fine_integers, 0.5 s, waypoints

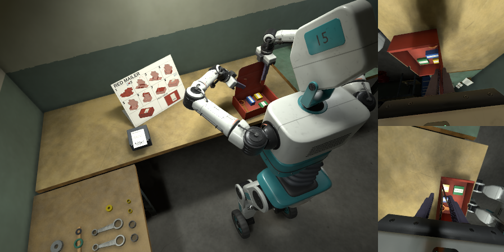R 550 -131 980, 0 0 -100, -100 -3 0, 46. L 545 -8 944, 2 -72 -69, 100 4 0, 10. Base. Camera -308 573 1895, 58 -15 -80, -34 -94 -7
54990,-13065,97973,22551,-21815,9,4598,54506,-782,94418,17087,17794,-7309,1022,0,0,0

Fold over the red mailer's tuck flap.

54765,-13076,104674,22552,-21822,9,4585,54518,-789,94418,17048,17825,-7297,745,-22,1,2
